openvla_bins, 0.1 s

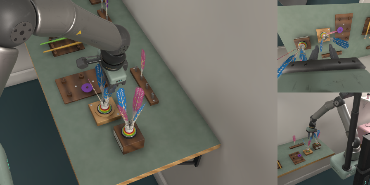R -92 -27 1143, -15 48 86, -40 -83 40, 35. Camera 1873, 5 -65 -76

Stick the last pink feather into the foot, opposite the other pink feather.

132 120 122 128 122 121 80
